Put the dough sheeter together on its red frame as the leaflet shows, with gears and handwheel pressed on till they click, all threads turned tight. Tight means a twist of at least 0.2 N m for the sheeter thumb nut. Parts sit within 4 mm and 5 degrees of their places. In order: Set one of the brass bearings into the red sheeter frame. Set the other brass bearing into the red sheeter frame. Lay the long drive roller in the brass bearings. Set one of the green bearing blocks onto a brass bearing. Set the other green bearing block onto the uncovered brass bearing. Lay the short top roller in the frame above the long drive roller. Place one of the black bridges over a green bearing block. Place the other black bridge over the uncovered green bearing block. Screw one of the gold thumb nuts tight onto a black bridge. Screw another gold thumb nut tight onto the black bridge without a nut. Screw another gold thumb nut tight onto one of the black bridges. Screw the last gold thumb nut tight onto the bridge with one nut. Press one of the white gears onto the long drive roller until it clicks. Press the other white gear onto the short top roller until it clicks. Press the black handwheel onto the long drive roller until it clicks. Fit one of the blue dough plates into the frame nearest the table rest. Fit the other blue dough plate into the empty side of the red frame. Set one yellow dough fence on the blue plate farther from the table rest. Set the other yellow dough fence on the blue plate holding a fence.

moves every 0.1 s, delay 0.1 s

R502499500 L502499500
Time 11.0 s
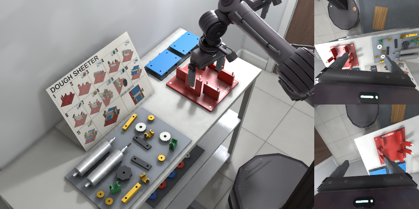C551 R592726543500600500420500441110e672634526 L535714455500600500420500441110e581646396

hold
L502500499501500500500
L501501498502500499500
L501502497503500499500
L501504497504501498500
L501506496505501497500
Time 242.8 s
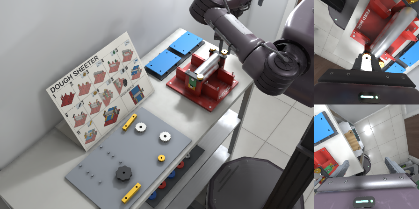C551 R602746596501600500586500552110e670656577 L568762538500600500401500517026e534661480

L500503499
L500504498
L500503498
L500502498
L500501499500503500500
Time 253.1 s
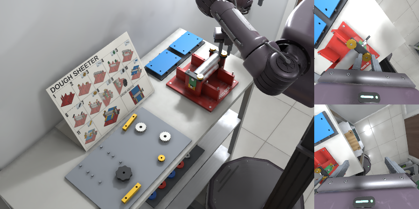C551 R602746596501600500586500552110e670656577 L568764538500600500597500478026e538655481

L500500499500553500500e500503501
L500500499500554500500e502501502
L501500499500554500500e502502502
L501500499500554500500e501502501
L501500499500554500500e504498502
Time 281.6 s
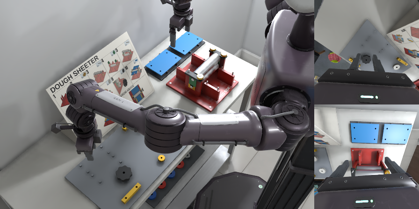C551 R513745537501600501551499586110e584656555 L438755396500600500500500600036e502665362

B502507516
hold
hold
hold
hold
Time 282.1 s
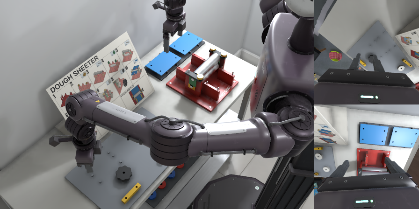C551 R511746536500600500549500587110e580656553 L440753394500600499498501600036e503665358

hold
hold
hold
hold
hold
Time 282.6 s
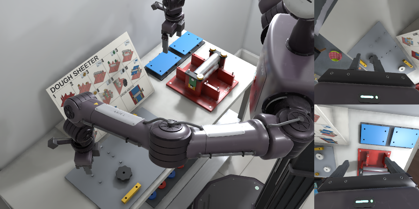C551 R510746535500600500549500587110e579656553 L439754392500600500498500600036e503665358

R500501495500500500460
R499503487500499500460
R499505477500496500460
R498507468500493500460
R497510459500490500460
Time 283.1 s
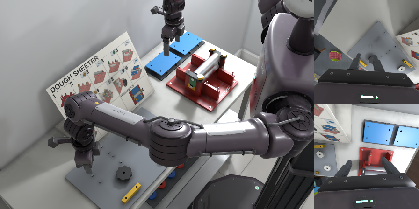C551 R509748526500600500544500590077e575656551 L439754392500600500498500600036e503665358

R496512451500488500465
R496512448500487500500
R496512448500487500500
R496513448500487501500
R496513448500487501500
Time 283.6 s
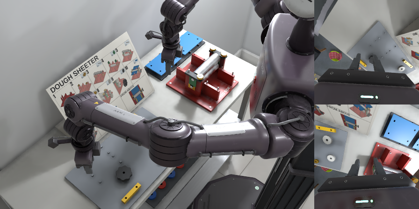C551 R506756499500600501522499598042e557655543 L439754392500600500498500600036e503665358

R495513449500487500500
R495513449499487500500
R495513449499487500500
R496514450500487500500
R496514450500487501500
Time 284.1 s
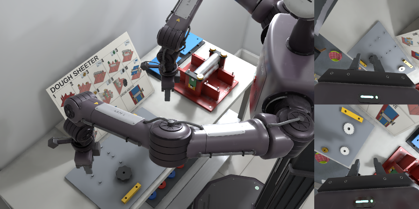C551 R504764471500600501497499600042e537658526 L439754392500600500498500600036e503665358

R496515450499487501500
R496516450499487500500
R495516450500487500500e477511454
R495517451500487501500e481511452
R496519452500487501500
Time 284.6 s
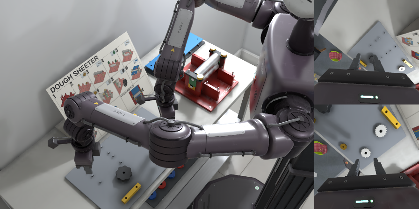C551 R501773443500600500472500596042e524664502 L439754392500600500498500600036e503665358

R497521455500488500500
R497522460500488500500
R498521471499491501500
R499519482499494501500
R500513493
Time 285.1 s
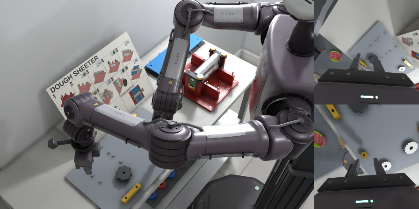C551 R499785424500600500454500589042e521673482 L439754392500600500498500600036e503665358

R501507499500499500500
R501503501
hold
hold
hold
hold
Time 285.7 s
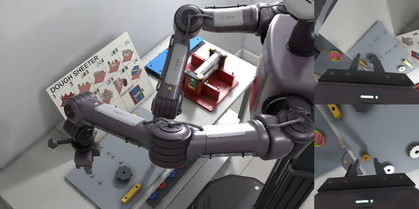C551 R499787423500600501453500589042e521675480 L439754392500600500498500600036e503665358

hold
hold
R501499502
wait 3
R501503500
R500507499499500500500
R500511499
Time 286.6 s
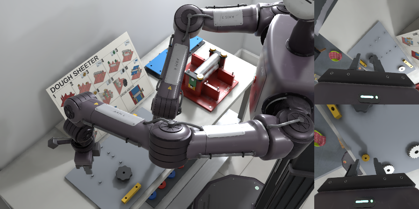C551 R499788423500600500454500589042e521676480 L439754392500600500498500600036e503665358

R501513500
R501510501
R501506501
hold
hold
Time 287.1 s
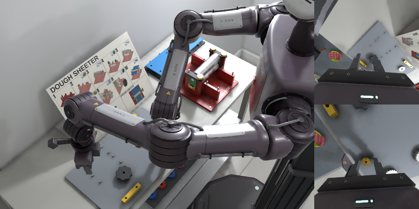C551 R498793423500600500454500589042e521679479 L439754392500600500498500600036e503665358

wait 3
R502499500500500500460
R503499499500500500460
R502500499500500500460
hold
hold
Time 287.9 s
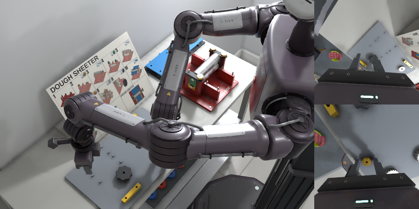C551 R498793422500600500454500589035e521680479 L439754392500600500498500600036e503665358

R502499501500500500472
hold
hold
hold
R501494501
R502488502500499501500
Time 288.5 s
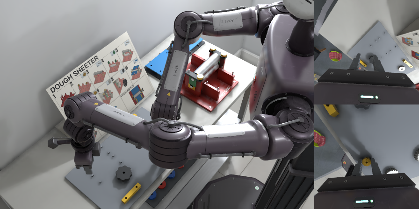C551 R499793423500600500454500589026e521679479 L439754392500600500498500600036e503665358

R503479508500496501500
R506472516500492500500
R510469527500487499500
R513469537500484499500e505468532
R515472543500483500500e509468536
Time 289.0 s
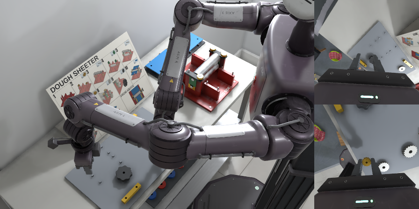C551 R501780431500600500440500580026e522666491 L439754392500600500498500600036e503665358

R516475545500483500500e513471539
R517478546500483500500e517474540
R516480548500483500500
R517483548500483499500
R517484548500483499500e527493545
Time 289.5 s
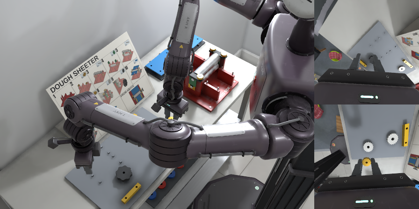C551 R509768456499600499418500557026e532651514 L439754392500600500498500600036e503665358

R517485549501482500500e531505550
R517487550501482500500e536509550
R517488550500483500500e542514548
R517488549500483500500e546514543
R518489550501482500500
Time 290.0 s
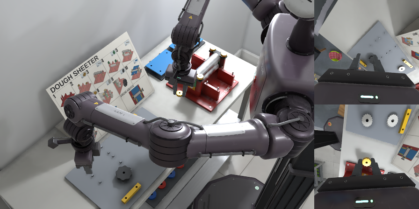C551 R518760483500600499404500527026e555656542 L439754392500600500498500600036e503665358

R518491549501482500500
R517493546500484499500e547515524
R515496543500485499500
R512500536501488500500
R509503525501491500500
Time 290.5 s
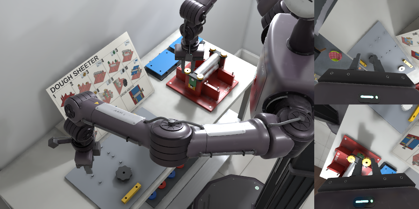C551 R526757509500600499400500497026e581663554 L439753392500600500498500600036e503665358

R505505513
R502505503
hold
hold
R501499499
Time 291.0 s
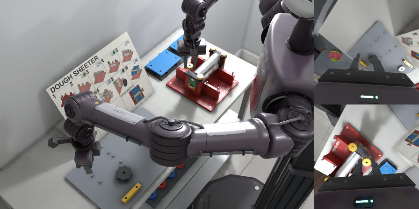C551 R528759514500600500400500491026e584665555 L439754392500600500498500600036e503665358

hold
hold
hold
R501499498
R501499497
hold
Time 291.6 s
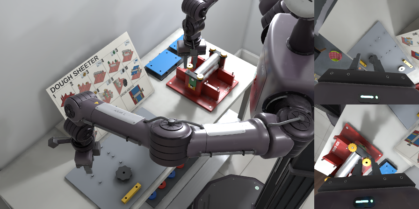C551 R528759514500600500400500491026e583664555 L439754392500600500498500600036e503665358

hold
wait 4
R500501499
R500503498500499501500
R500503498
R501502499
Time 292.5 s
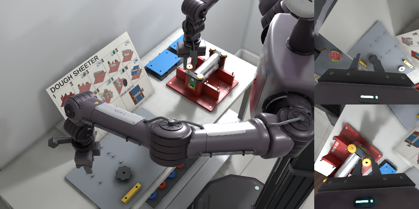C551 R528761513500600500400500490026e583665555 L439754392500600500498500600036e503665358

R501502499e497504500
R501502499e497504500
R501501499e497502500
hold
hold
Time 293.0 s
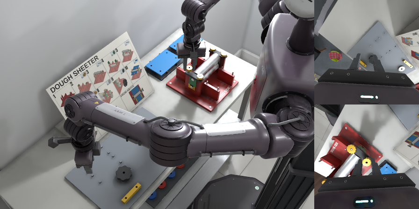C551 R528762513500600500400500490026e583666555 L439754392500600500498500600036e503665358

hold
R501501499
R501503499
R501504499
R501503499
R501502499
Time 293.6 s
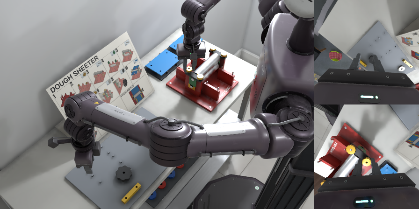C551 R528764513500600500400500490026e582667555 L439754392500600500498500600036e503665358

R501501499501504500500
R501500499501522500500
R501500499500541500500
R501500499500550500500
R501500499500551500500
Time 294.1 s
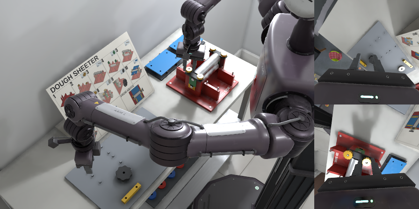C551 R528764513500600500409500540026e582668555 L439754392500600500498500600036e503665358

R501500499500551500500e497499500
R501500499500552500500
R501500499500551500500
R501500499500551500500
R501500499500551500500e496500499
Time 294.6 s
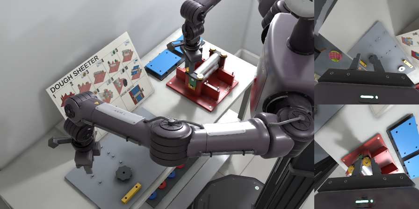C551 R528764513500600500481500598026e582669555 L439754392500600500498500600036e503665358

R501500499500551500500
R501500499500552500500
R501500500500552500500
R501500500500551500500e495499498
R501500500500551500500
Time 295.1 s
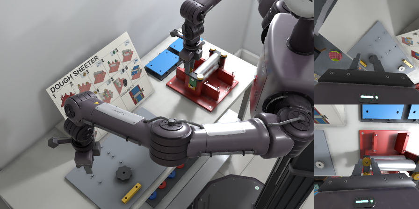C551 R528764513500600500571500571026e582669555 L439754392500600500498500600036e503665358

R501500500500551500500
R501500499500551500500
R501500499500552500500
R501500499500552500500
R501500499500551500500e495499498
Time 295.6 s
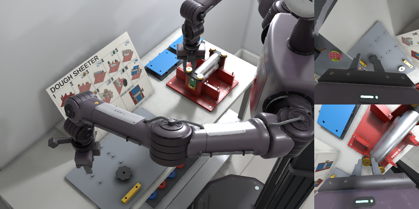C551 R528764513500600500598500482026e583671556 L439754392500600500498500600036e503665358

R501500499500551500500
R502500499500551500500
R502499499500552500500
R502499499500552500500
R501499499500551500500e495498498
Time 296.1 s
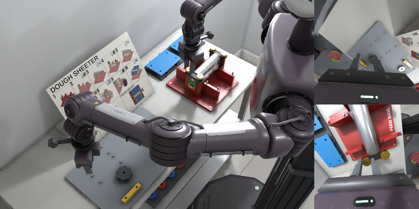C551 R528764513500600500540500408026e584672556 L439754392500600500498500600036e503665358

R501499499500551500500
R501499499500551500500
R501499499500551500500
R501499499500548500500
R501499499500530500500
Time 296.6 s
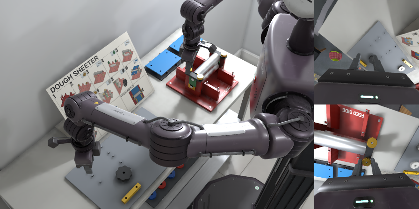C551 R528764513500600500449500414026e584672556 L439753392500600500498500600036e503665358

hold
hold
hold
R501499499500500500510
hold
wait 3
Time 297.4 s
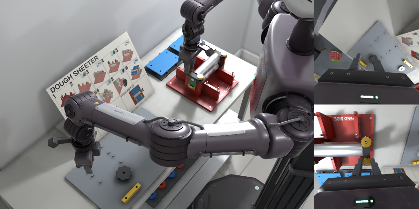C551 R528764513500600500442500419034e584673556 L439754392500600500498500600036e503665358

hold
R501499499500488500500
R501499499500466500500e497496500
R501499499500451500500
R501499499500446500500
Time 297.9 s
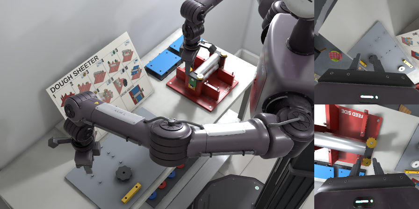C551 R528764513500600500481500402036e583672556 L439753392500600500498500600036e503665358

R502500499500445500500
R501499499500446500500e495496499
R501499499500446500500
R501499499500446500500
R501500500500446500500
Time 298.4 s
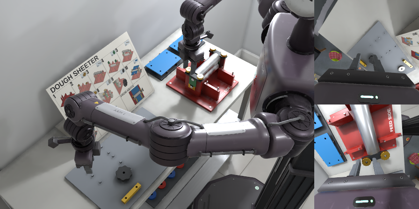C551 R528764513501600499574499433036e583671556 L439754392500600500498500600036e503665358

R501499500500445500500e494496498
R501499499500445500500
R501499499500446501500
R501499499500446501500
R501499500500445500500e495495499
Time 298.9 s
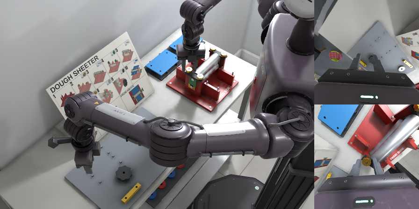C551 R528764513500600500596500529036e583670555 L439754392500600500498500600036e503665358

R501499500500446500500
R501499499500446500500
R501500499500446500500
R501499499500446501500
R501499499500445501500e496496498
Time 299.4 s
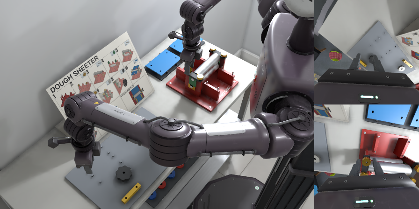C551 R528764513500600500525500597036e582669555 L439754392500600500498500600036e503665358

R501499499500445500500
R501499499500446500500
R501499499500446500500
R501499499500446500500e496497499
R501499500500445500500
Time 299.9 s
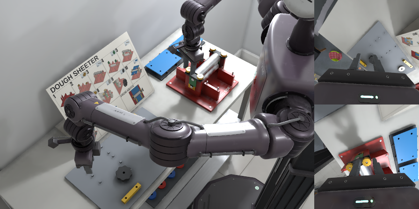C551 R528764513500600500430500571036e582668555 L439753392500600500498500600036e503665358

R501499500500445500500
R501500499500446500500e496496499
R501499499500446500500
R501499499500446500500
R501499499500458500500
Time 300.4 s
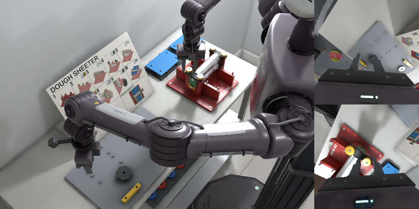C551 R528764513500600500403500476036e582667555 L439754392500600500498500600036e503665358

R501499499500480500500
R501499499500495500500
hold
hold
R501499499500500500464
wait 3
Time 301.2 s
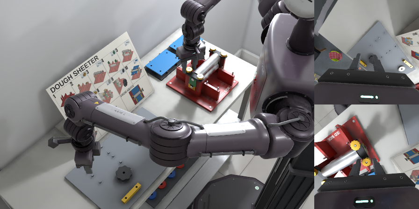C551 R528764513500600500409500459036e582667555 L439754392500600500498500600036e503665358

hold
hold
R501500499500513500500
R501500499500535501500e497498499
R501500499500550501500
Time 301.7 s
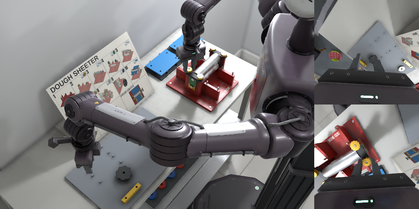C551 R528764513500600500404500473026e582667555 L439754392500600500498500600036e503665358

R501500499500555500500
R501500499500555500500
R501500499500555500500
R501500499500556500500e496499499
R501500499500556500500
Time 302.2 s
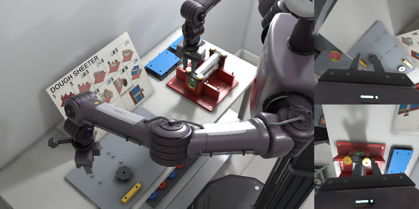C551 R528764513500600500427500568026e582668555 L439754392500600500498500600036e503665358

R501500499500555500500
R501500499500555500500
R501500499500555500500e496500499
R501500499500556500500
R501500499500555500500
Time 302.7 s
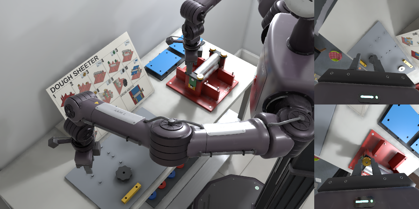C551 R528764513500600500523500597026e582669555 L439754392500600500498500600036e503665358

R501500499500555500500
R501500499500556500500e496499499
R501500499500555500500
R501500499500555500500
R501500499500555500500
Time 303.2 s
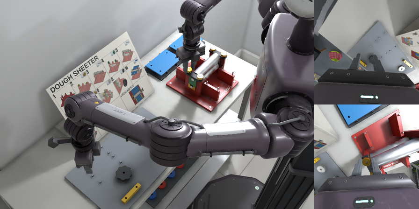C551 R528764513500600500595500530026e583670555 L439753392500600500498500600036e503665358

R501500499500556500500
R501500499500556500500e495499498
R501500499500555500500
R501500499500555500500
R501500499500555500500
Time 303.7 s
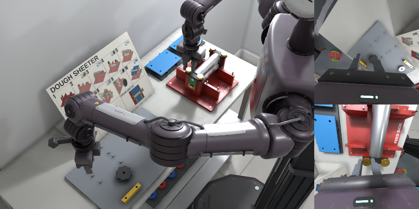C551 R528764513500600500573500432026e583671556 L439754392500600500498500600036e503665358

R501500499500555500500
R501500499500555500500e498499500
R501500499500556500500
R501500499500556500500
R501500499500555500500
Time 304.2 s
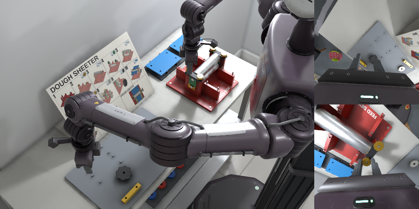C551 R528764513500600500478500403026e583672556 L439753392500600500498500600036e503665358

R501500499500542500500
R501499499500521500500
hold
hold
R501499499500500500510
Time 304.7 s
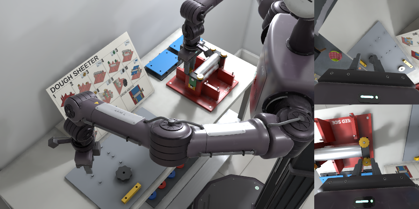C551 R528764513500600500434500425026e583673556 L439754392500600500498500600036e503665358

hold
hold
hold
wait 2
R501500499500496500500
R501500499500477500500e497496500
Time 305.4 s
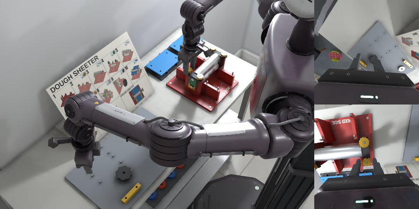C551 R528764513500600500435500424036e583673556 L439754392500600500498500600036e503665358

R501499499500458500500
R501499499500449500500
R501499499500447500500
R501499499500447500500e495495499
R501499499500447500500
